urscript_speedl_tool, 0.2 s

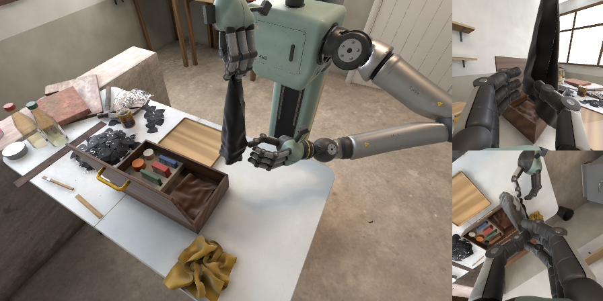R 7 282 492, 5 95 -30, 54 -28 -80, 0, tips 0 -4 144, 23 0 145, 0 12 149, -23 0 145. L 57 508 460, -95 -25 -18, -19 1 98, 20, tips 0 20 145, 23 -19 147, 0 -18 147, -23 -18 146. Base. Camera 729, -3 74 67, 100 4 0

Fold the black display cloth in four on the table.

speedl(in_tool([0.000, 0.000, 0.000, 0.00, 0.00, 0.00]), a=5) # right
rq_move(254) # right
set_thumb([0.000, 0.000, 0.000]) # right
set_index([0.000, 0.000, 0.000]) # right
set_middle([0.000, 0.000, 0.000]) # right
set_ring([0.000, 0.000, 0.000]) # right
speedl(in_tool([0.002, -0.001, 0.033, 0.00, 0.00, 0.00]), a=5) # left
rq_move(209) # left
set_thumb([0.000, 0.000, 0.000]) # left
set_index([0.000, 0.000, 0.000]) # left
set_middle([0.000, 0.000, 0.000]) # left
set_ring([0.000, 0.000, 0.000]) # left
set_base([0.000, 0.000, 0.00])
